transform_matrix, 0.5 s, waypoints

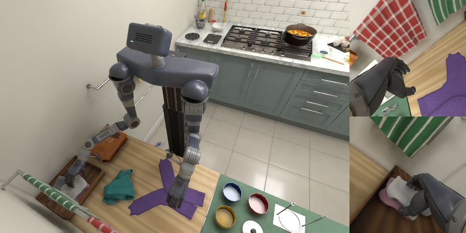R 560 -359 850, 43 0 -90, 90 0 43, 67, tips 15 6 124, 21 88 125, 4 88 125, -12 88 121, -27 90 109. L 429 252 1002, 18 -2 -98, -98 8 -18, 47, tips 15 -16 125, 21 -78 125, 4 -78 125, -13 -78 122, -28 -80 109. Base. Camera 650 420 1899, -58 -33 -75, -44 90 -6
right matrix: -0.003 0.902 0.432 0.560 1.000 0.004 -0.002 -0.359 -0.003 0.432 -0.902 0.850; gripper: 0.067; thumb: 0.015 0.006 0.124; index: 0.021 0.088 0.125; middle: 0.004 0.088 0.125; ring: -0.012 0.088 0.121; little: -0.027 0.090 0.109
left matrix: -0.081 -0.980 0.180 0.429 -0.997 0.079 -0.021 0.252 0.006 -0.181 -0.983 1.002; gripper: 0.047; thumb: 0.015 -0.016 0.125; index: 0.021 -0.078 0.125; middle: 0.004 -0.078 0.125; ring: -0.013 -0.078 0.122; little: -0.028 -0.080 0.109
base: 0.000 0.000 0.000

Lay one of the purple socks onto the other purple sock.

right matrix: -0.002 0.978 0.208 0.550 1.000 0.002 -0.001 -0.358 -0.001 0.208 -0.978 0.893; gripper: 0.068
left matrix: -0.081 -0.980 0.180 0.429 -0.997 0.079 -0.021 0.252 0.007 -0.181 -0.983 1.002; thumb: 0.015 -0.015 0.124; ring: -0.012 -0.078 0.121
